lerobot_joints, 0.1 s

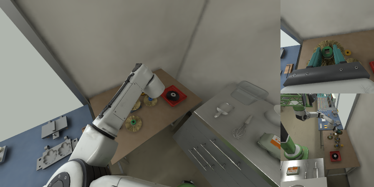R joints -58 68 92 119 -20 -74 113, 889 -10 253, 82 5 -57, 7 -100 0, 39. Torso joints 581. Base. Head -31 50. Camera 508 155 648, 55 -33 -77, -52 -86 0
{"j1.pos": -58.0, "j2.pos": 67.6, "j3.pos": 91.7, "j4.pos": 119.1, "j5.pos": -19.9, "j6.pos": -74.4, "j7.pos": 113.4, "grip.pos": 42, "t1.pos": 581.2, "forward.pos": 0.0, "left.pos": 0.0, "turn_left.pos": 0.0, "pan.pos": -31.0, "tilt.pos": 50.0}

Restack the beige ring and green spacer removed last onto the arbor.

{"j1.pos": -58.6, "j2.pos": 65.3, "j3.pos": 93.6, "j4.pos": 117.9, "j5.pos": -17.0, "j6.pos": -72.7, "j7.pos": 113.6, "grip.pos": 35, "t1.pos": 581.9, "forward.pos": 0.0, "left.pos": 0.0, "turn_left.pos": 0.0, "pan.pos": -31.0, "tilt.pos": 49.9}
